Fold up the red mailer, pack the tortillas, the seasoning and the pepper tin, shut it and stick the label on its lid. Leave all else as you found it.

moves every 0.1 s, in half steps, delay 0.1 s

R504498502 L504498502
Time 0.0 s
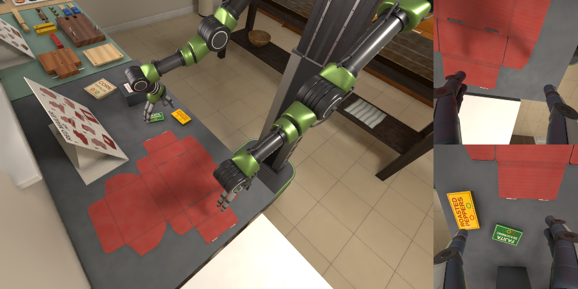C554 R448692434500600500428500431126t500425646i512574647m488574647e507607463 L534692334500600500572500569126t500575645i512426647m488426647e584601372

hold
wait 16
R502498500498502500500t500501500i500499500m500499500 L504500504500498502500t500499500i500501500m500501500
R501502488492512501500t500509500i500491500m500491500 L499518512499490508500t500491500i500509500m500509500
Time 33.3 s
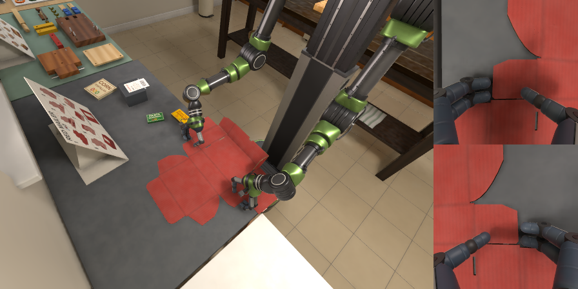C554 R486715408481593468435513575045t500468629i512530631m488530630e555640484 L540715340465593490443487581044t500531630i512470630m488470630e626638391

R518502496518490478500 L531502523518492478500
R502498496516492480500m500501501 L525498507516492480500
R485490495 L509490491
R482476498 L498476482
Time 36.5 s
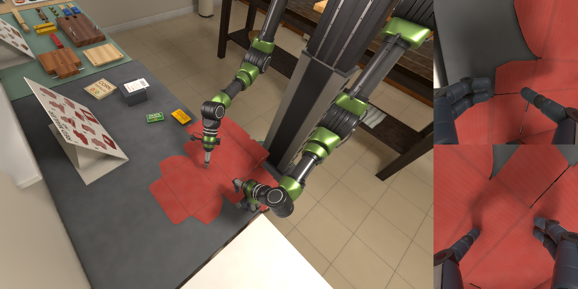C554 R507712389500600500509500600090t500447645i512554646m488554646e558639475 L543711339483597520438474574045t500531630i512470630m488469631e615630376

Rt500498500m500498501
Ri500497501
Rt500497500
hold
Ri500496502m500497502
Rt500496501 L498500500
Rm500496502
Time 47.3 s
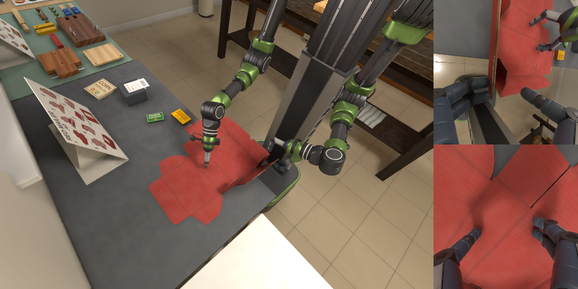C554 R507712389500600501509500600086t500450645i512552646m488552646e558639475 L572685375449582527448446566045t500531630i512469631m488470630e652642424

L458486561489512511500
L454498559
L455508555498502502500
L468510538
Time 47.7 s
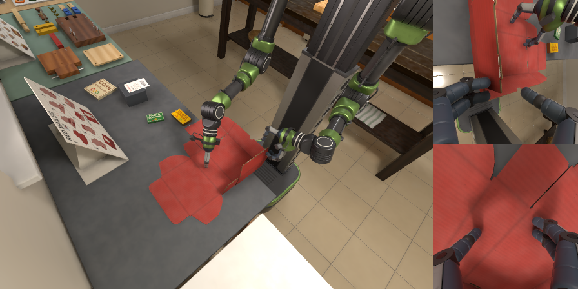C554 R507712389500600501509500600086t500449645i512552646m488552646e558639475 L565682386445580525459448575044t500531630i512470630m488470630e656641426

L488504515500500498500
L509488487495496490500
L525470467488492481500
L530450459485492475500
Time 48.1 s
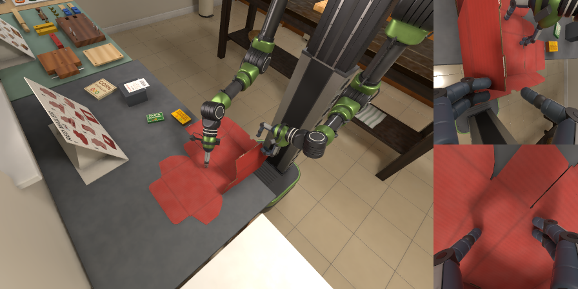C554 R507712389500600501509500600086t500449645i512552646m488552646e558639475 L562683389447581524458450576044t500531630i512470630m488470630e658641425

R503514508 L530440461487492475500
R505502510 L519454474492494483500
R505486512 L509478487i500500501
R505470512m500502500 L502494498i500499500
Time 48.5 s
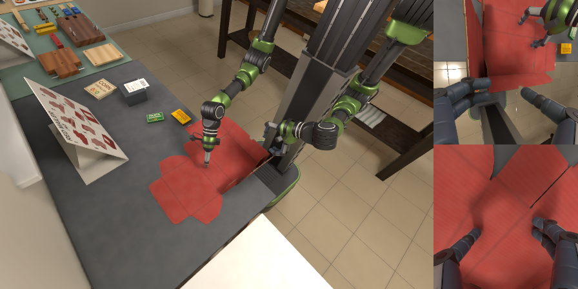C554 R507712389500600501509499600086t500448645i512552647m488551647e558639475 L567674382458589515448463577044t500531630i512471630m488470630e656641425

R503456508498500500500m500501500 Li500499500
R505468508t500499500m500501500 Li500499500
hold
hold
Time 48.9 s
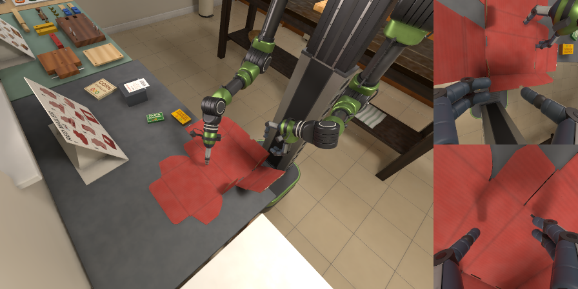C554 R508707391500600500509500600089t500447645i512553647m488552647e560640477 L567673382459590514447463577044t500531630i512470630m488470630e656641425

R500498500
hold
R500494504498500500500t500504500i500496500m500496500 L496500496498498498500t500504502i500496503m500496503
R504474524488492501500t500512495i500488496m500489496 L469502477497488492500t500512513i500488514m500488514
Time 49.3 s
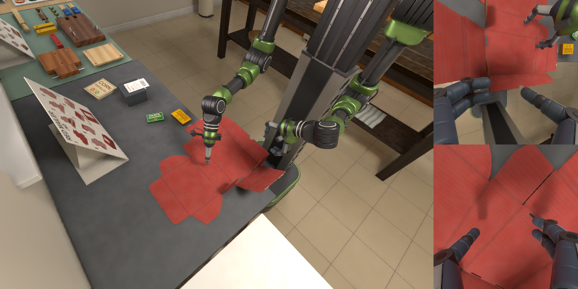C554 R508706391500600500509500600089t500446645i512553647m488553647e560640478 L567673382459590514447463577044t500531630i512470631m488470630e656641425

R509450547476484501500t500512494i500488495m500489495 L439504454496478484500t500520515i500485514m500485515
R515438565470478499500t500514488i500487489m500487489 L422508444498470480500t500517511i500482511m500482511
R519438570468474499500t500510492i500492493m500491493 L422512444498466478500t500511504
R526450572468472499500t500507499i500495499m500495499 L431516453498462478500
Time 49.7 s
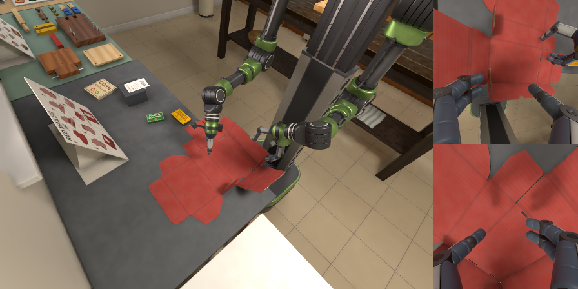C554 R509699397500599489501511599062t500460639i512539641m488539641e565642486 L559674375465593509436469571079t500549644i512453645m488453645e650643417

R532462573468472499500t500501496i500499496m500499496 L440518462498462478500
R540472576470470497500t500502494i500497493m500497493 L449520475500462480500
R549478579471470495500t500501494i500498493m500498493 L454522485500462482500
R557484581473468493500t500500499i500501500m500501500 L455524493502462482500
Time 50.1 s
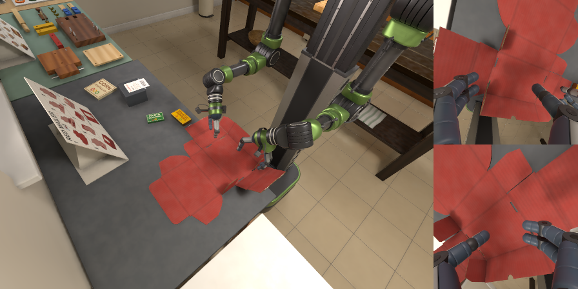C554 R514691409505595470484531594050t500466632i512533634m488533634e576643498 L547678367478597502418480554090t500554645i512447647m488447646e641643409

R561490582475468491500t500508497i500495499m500495499 L455528497502462482500
R569494579475468491500t500501500i500498499m500498499 L456532499502462482500
R577500578475468489500t500505498i500495497m500495497 L454538501500462484500
R585512578475470489500t500497500i500501499m500501499 L452548501500462484500
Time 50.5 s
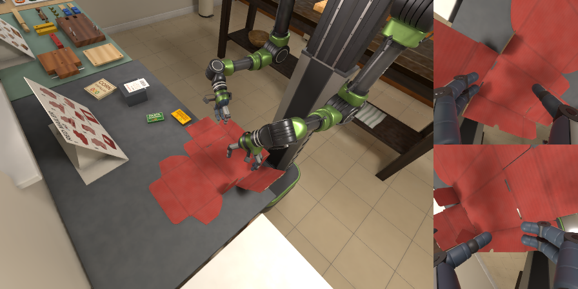C554 R525689424516589456469546583042t500471629i512530631m488530632e587642503 L539683366490599500406490532090t500554645i512447647m488447646e634642405

R586526573476472486500t500498500 L450562499501464486500
R572556557481476488500 L457584496501474490500
R552576539485480490500 L467600493
R530564521491486493500 L481600494500496498500
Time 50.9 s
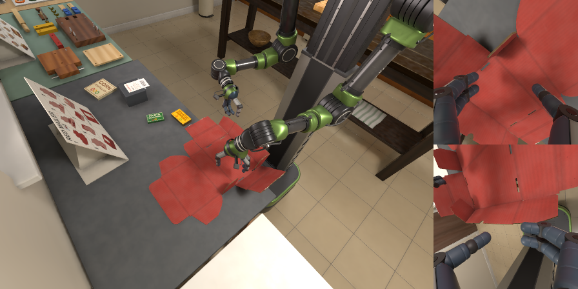C554 R539693436530580447460560569044t500469629i512530630m488530631e596640503 L530694365499600500401499511090t500554645i512447647m488447646e625640402

L489588495
L498568500
L502548502
L504526502
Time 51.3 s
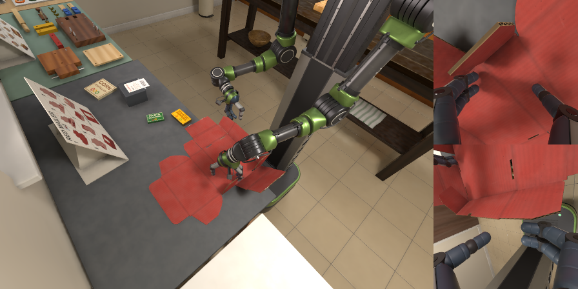C554 R543701439536576446458565564045t500469629i512530630m488531631e594640502 L527711364501600500400501509090t500554645i512447647m488447646e621639400

L506518501
Lt500501501
Li500502501m500502501
hold
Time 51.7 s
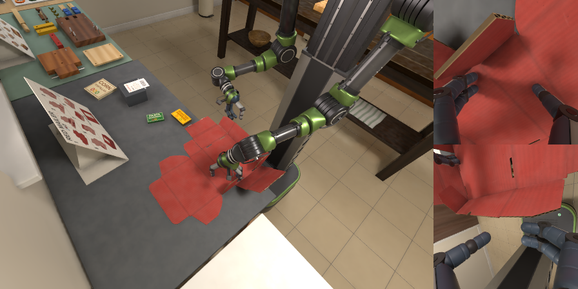C554 R543701439536577446457564564045t500469629i512530630m488531631e594640502 L527712364501600499400501509091t500554645i512446646m488446646e620638400

hold
Li500503501
R500502498 Lm500503501
Li500504501
hold
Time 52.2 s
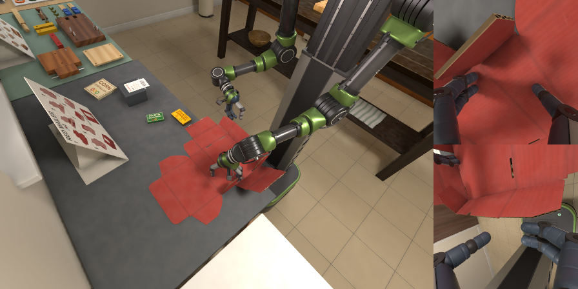C554 R543701439536577446457564564045t500469629i512530630m488531631e594640502 L527712364500600499400500509091t500554646i512446646m488446646e620639400

Lt500502500
Li500504501
Lm500503502
Li500504501
R495510494498494498500 Lm500504502
R489530489496484496500 Li500505501
R474530483496482496500
R458504478496488496500 Lm500503501
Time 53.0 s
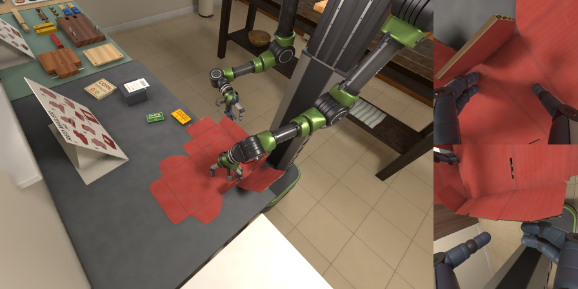C554 R543703438538576447456566561045t500469629i512530630m488531631e590641501 L527712364501600500400501509091t500554646i512447647m488447647e620638400

R451476469498494498500 Li500504500
R457462456
R468466441
R479476430i500499500 Li500504500
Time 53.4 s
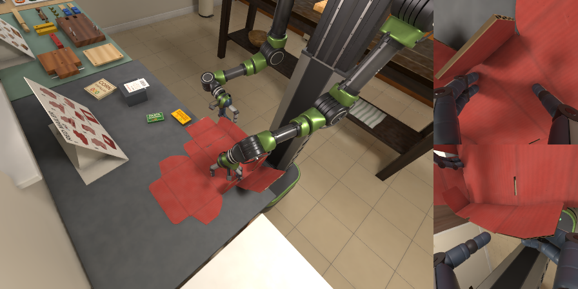C554 R535702433543574448453567557045t500469629i512531631m488531631e580643498 L527712364501600500400501509090t500554646i512447647m488447647e620639400

R486488423502500504500
R494500420507500507500i500497500
R508512427511500509500i500496499
R530524437513500511500i500496499 Li500502501m500504501
